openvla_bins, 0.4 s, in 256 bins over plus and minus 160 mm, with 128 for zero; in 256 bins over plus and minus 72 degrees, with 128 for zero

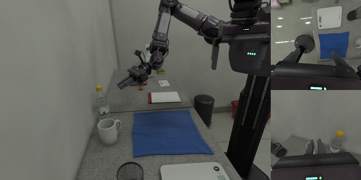R -67 -20 708, -81 56 -18, -43 -35 83, 15. L 312 -78 483, 8 90 42, -98 -1 20, 110. Camera 519, -8 -90 -42

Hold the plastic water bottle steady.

118 142 176 130 150 138 177 128 128 128 128 128 128 255
